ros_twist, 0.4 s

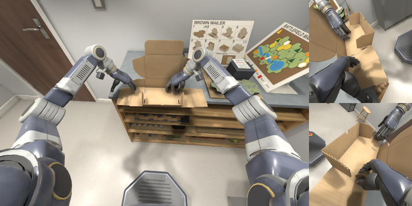R 592 -110 876, 2 -18 -98, -2 98 -18, 23, tips 18 48 122, 21 62 125, 5 109 123, -13 110 120, -29 109 100. L 560 217 894, -4 20 -98, -19 96 20, 96, tips 15 15 122, 21 -109 122, 4 -109 123, -13 -110 120, -28 -107 100. Base. Head 3 51. Camera 108 5 1366, 62 4 -78, 6 -100 0

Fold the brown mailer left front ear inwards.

right_twist: {linear: {x: 0.000, y: 0.001, z: 0.000}, angular: {x: 0.00, y: 0.00, z: 0.00}}
right_gripper: {position: 0.008}
right_thumb: {thumb_x: 0.000, thumb_y: 0.000, thumb_z: 0.000}
right_index: {index_x: 0.000, index_y: 0.000, index_z: 0.000}
right_middle: {middle_x: 0.000, middle_y: 0.000, middle_z: 0.000}
right_ring: {ring_x: 0.000, ring_y: 0.000, ring_z: 0.000}
right_little: {little_x: 0.000, little_y: 0.000, little_z: 0.000}
left_twist: {linear: {x: 0.123, y: 0.076, z: -0.005}, angular: {x: 0.01, y: 0.01, z: 0.50}}
left_gripper: {position: 0.096}
left_thumb: {thumb_x: 0.000, thumb_y: 0.000, thumb_z: 0.000}
left_index: {index_x: 0.000, index_y: 0.000, index_z: 0.000}
left_middle: {middle_x: 0.000, middle_y: 0.000, middle_z: 0.000}
left_ring: {ring_x: 0.000, ring_y: 0.000, ring_z: 0.000}
left_little: {little_x: 0.000, little_y: 0.000, little_z: 0.000}
cmd_vel: {linear: {x: 0.000, y: 0.000}, angular: {z: 0.000}}
head: {pan: 0.00, tilt: 0.00}
